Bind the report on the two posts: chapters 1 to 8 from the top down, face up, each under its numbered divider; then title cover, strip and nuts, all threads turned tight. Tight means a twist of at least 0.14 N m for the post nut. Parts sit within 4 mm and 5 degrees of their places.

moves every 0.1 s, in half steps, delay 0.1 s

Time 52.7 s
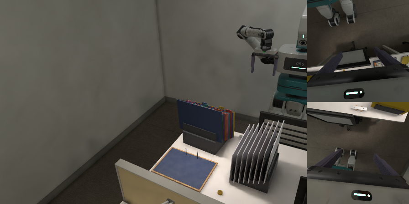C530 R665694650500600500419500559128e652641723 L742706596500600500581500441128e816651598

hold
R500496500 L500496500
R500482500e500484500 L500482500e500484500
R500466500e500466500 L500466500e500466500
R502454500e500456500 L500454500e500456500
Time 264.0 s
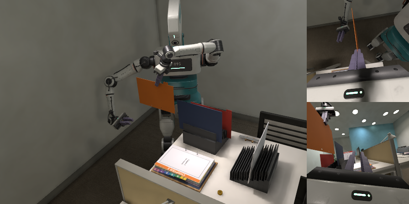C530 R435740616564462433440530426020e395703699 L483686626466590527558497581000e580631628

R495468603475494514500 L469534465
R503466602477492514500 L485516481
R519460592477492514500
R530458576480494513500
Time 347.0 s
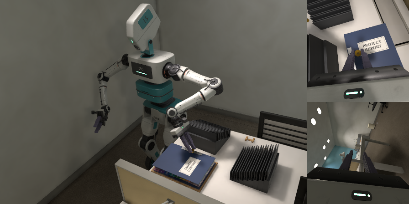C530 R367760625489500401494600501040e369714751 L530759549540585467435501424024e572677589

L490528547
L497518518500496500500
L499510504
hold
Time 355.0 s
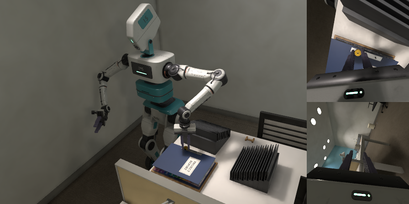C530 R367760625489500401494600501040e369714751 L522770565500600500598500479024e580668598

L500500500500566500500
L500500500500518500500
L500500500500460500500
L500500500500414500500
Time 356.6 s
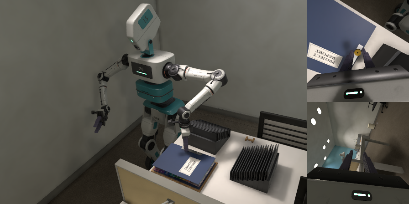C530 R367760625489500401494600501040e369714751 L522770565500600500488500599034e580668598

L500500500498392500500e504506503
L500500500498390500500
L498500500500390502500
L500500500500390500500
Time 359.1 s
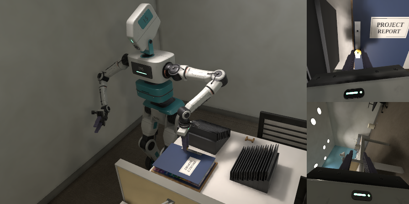C530 R367760625489500401494600501040e369714751 L522770564500600500446500416025e580669598

L500500502500610498500
L500500502500610498500
L500500502502610500500
L500500500500608500500
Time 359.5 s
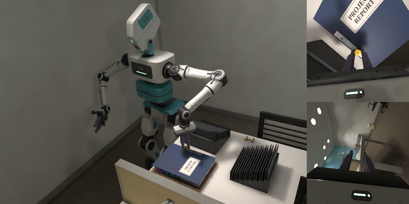C530 R367760625489500401494600501040e369714751 L522770565501600500401501483025e580669598

L500500500500608500500
L500500500500610500500
L500500500500610500500
L500500500500610500500e504508503
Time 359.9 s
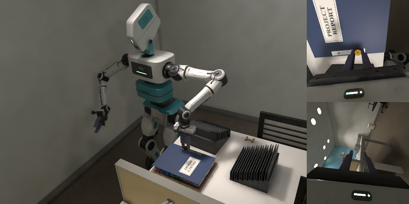C530 R367760625489500401494600501040e369714751 L522770565500600500421500561024e580668598

L500500500500610500500
L498500500500610500500
L498500500500608500500
L498500502500608500500
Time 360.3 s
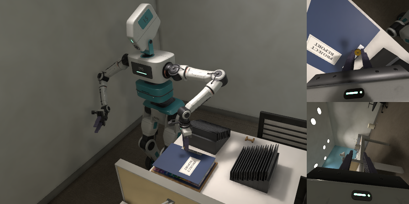C530 R367760625489500401494600501040e369714751 L522770564500600500492500600024e580669598

L500500502500610500500
L500498502500610498500
L500498502500610498500
L500498502502610500500
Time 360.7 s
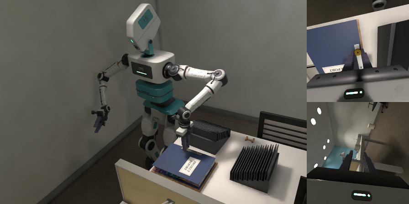C530 R367760625489500401494600501040e369714751 L522770564500600499568500573024e580668598

L500498502502608500500
L500498502500608498500
L499498504500610498500
L500498502500610500500
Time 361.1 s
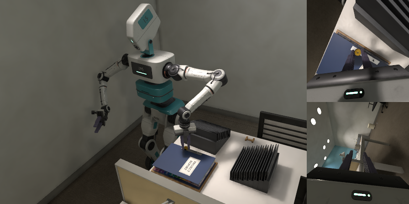C530 R367760625489500401494600501040e369714751 L522770564500600500600500500024e580668598

L502498502500602500510
L502498502500566498500
L502498502500518498500
L502498502500460500500e504508503
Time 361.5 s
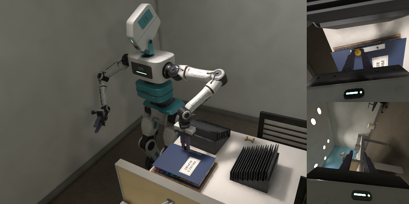C530 R367760625489500401494600501040e369714751 L521770564500600500577500436028e580668597

L502500500500414500500
L498500498500394500500
L500502500500390500500
L500500500500390500500
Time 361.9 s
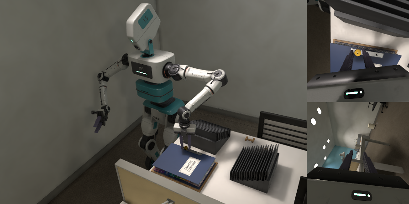C530 R367760625489500401494600501040e369713751 L522770564500600500598500482034e580668598

L500500500500390500500
L500500500500390500500
L500500500500392500500
L500500500500392502500
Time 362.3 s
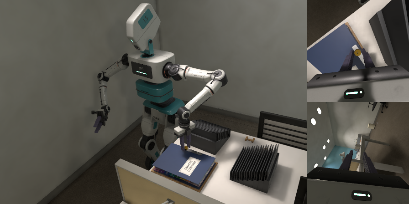C530 R367760625489500401494600501040e369713751 L522770565500600500579499561034e580668598

L500500500498390502500
L500500500500390500500
L500500500500392500500
L500500500500392500500
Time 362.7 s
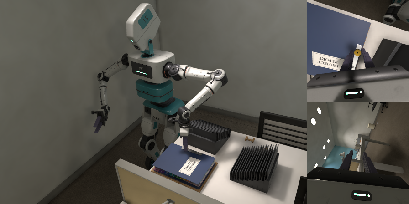C530 R367760625489500401494600501040e369713751 L522770565500600500508500600034e580668598

L500500500500392500500e500506500
L500500500500390500500
L500500500500390500500
L500500500500392500500
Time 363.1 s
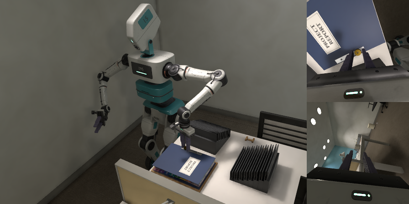C530 R367760625489500401494600501040e369714751 L522770564500600500432500574034e580669598

L500500500500392500500
L500500500500390500500
L500500500500390500500
L500500500498392500500
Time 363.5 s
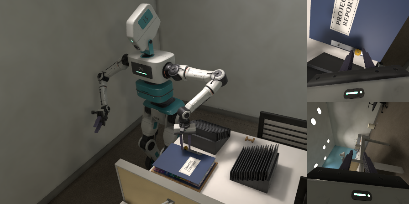C530 R367760625489500401494600501040e369714751 L522770565500600500400500500034e580668598

L500500500500392500500e504506503
L500500500500390500500
L500500498500390500500
L500500500500392500500
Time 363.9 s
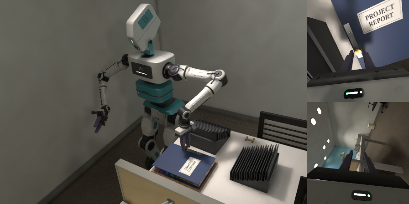C530 R367760625489500401494600501040e369714751 L522770564500600500433500426034e580669598

L500500500500398500487
L500500500500434500500
L500500500500474500500
hold
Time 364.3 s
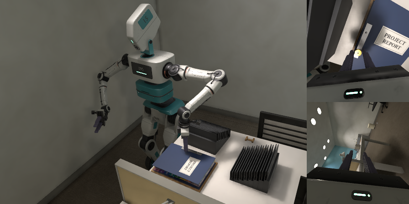C530 R367760625489500401494600501040e369714751 L522770564500600500495500400034e580669598

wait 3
L500500502500500500495
hold
hold
L500500502500546500500
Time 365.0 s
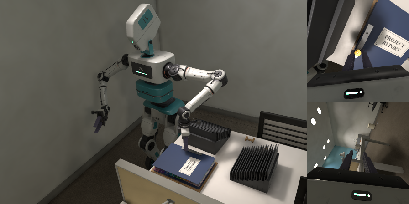C530 R367760625489500401494600501040e369714751 L522770564500600500498500400025e580669598

L500500502500594500500
L500500502500610500500
L500500502500610500500
L500500502500610498500
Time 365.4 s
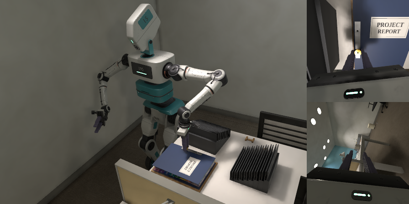C530 R367760625489500401494600501040e369714751 L522770564500600500446500416025e580668598

L500500500500610498500
L502500500500610500500e504508503
L500500500500608500500
L500500500500608500500
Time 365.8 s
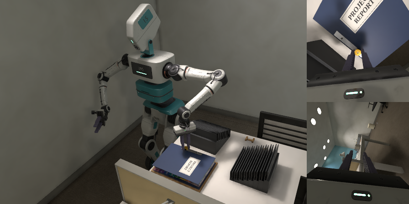C530 R367760625489500401494600501040e369714751 L522770564500600500401500483024e580669598

L500500500500610500500
L500500500500610498500
L500500500500610500500
L500500500500608500500
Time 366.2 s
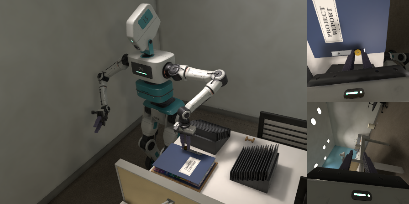C530 R367760625489500401494600501040e369714751 L522770564500600500421500561024e580669598

L500498500500608500500
L500498500500610500500
L500498500500610500500
L500498502500610498500
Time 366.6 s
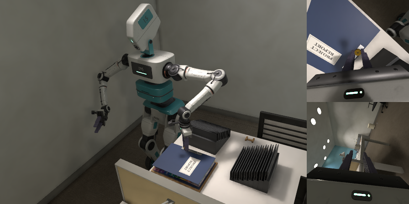C530 R367760625489500401494600501040e369714751 L522770564500600500492500600024e580668598

L500498502500610498500
L500498502500608500500
L500498502500608500500
L500498502500610498500e502506500
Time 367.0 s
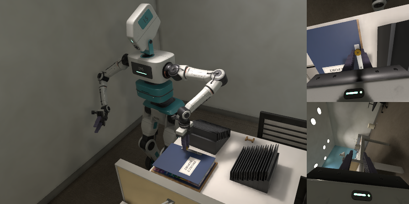C530 R367760625489500401494600501040e369714751 L522770564500600500568500573024e580668598

L500498502502610498500
L500498502502610500500
L500498502500610500500
L500498502500608500500
